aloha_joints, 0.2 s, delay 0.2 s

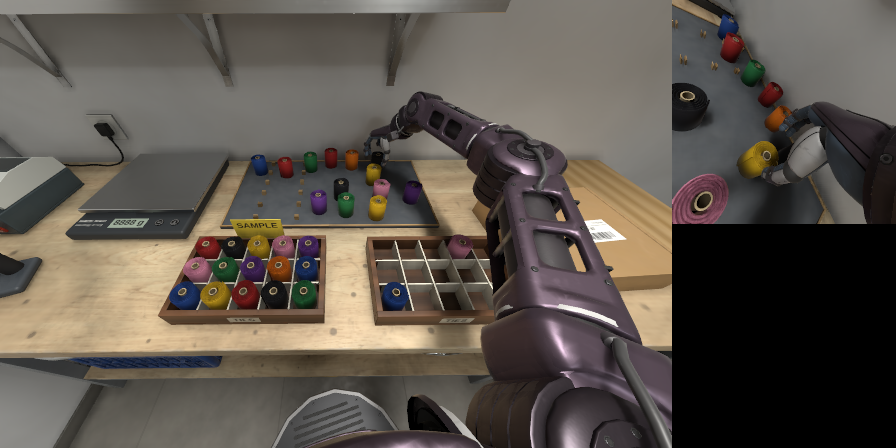R joints 96 41 -99 46 112 -49 -22, 683 -303 101, 8 4 -100, 93 35 8, 54, tips 13 6 104, 20 72 105, 6 72 106, -8 34 55, -18 33 50. Torso joints 640. Base. Camera 129 -24 461, 66 -18 -73, -27 -96 0
[1.674, 0.722, -1.736, 0.805, 1.947, -0.862, -0.375, 0.67, 0.013, 0.006, 0.104, 0.020, 0.072, 0.105, 0.006, 0.072, 0.106, -0.008, 0.034, 0.055, -0.018, 0.033, 0.050, 0.640, 0.000, 0.000, 0.000]

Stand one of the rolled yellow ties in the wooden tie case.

[1.657, 0.724, -1.735, 0.813, 1.940, -0.841, -0.376, 0.67, 0.013, 0.005, 0.104, 0.020, 0.072, 0.105, 0.006, 0.072, 0.106, -0.008, 0.034, 0.055, -0.017, 0.033, 0.050, 0.640, 0.000, 0.000, 0.000]
